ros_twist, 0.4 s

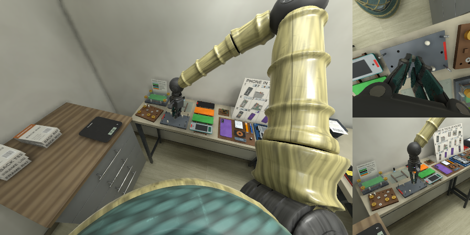R 684 -220 83, 1 1 -100, 93 36 1, 10. Base. Head -19 46. Camera 126 -28 664, 66 -23 -72, -33 -95 0

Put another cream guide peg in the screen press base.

twist: {linear: {x: -0.076, y: -0.046, z: -0.042}, angular: {x: 0.00, y: 0.00, z: 0.14}}
gripper: {position: 0.000}
cmd_vel: {linear: {x: 0.000, y: 0.000}, angular: {z: 0.000}}
head: {pan: 0.00, tilt: 0.00}
